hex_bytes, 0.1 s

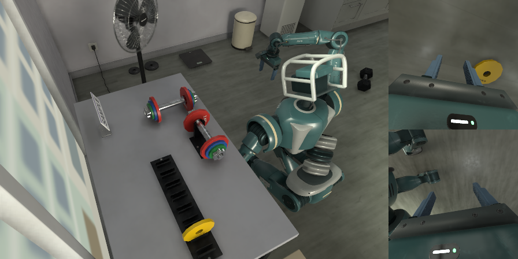R 423 912 1224, 0 100 0, -51 0 86, 90. L 169 1661 710, -1 100 -1, -86 -1 -51, 52. Base. Camera 1732, 0 75 66, 100 -1 0

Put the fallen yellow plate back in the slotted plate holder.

8008008008008008002F480080080080080080086E81E82D7D0
